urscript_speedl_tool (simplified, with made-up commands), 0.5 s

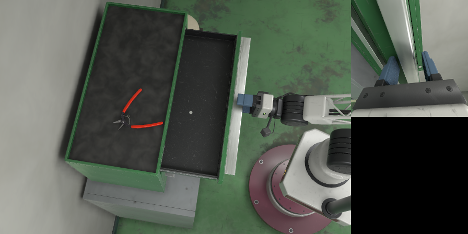R 183 1214 475, -99 0 16, 0 -100 0, 50. Camera 2420, -3 94 33, 100 3 0

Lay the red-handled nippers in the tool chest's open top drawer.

speedl(in_tool([0.000, 0.002, -0.043, 0.00, 0.00, 0.00]), a=5)
rq_move(120)
